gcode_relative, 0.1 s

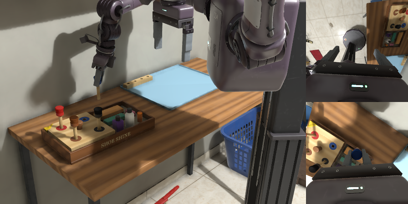R 508 -273 160, 24 -6 -97, -23 -97 1, 28. L 272 130 418, 0 0 -100, 52 -85 0, 110. Base. Camera 366 1067 734, -5 -89 -44, -100 5 1

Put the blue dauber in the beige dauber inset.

T1 G91 G1 X8.6 Y20.7 Z2.0 A0.0 B-0.1 C0.6 S24.1
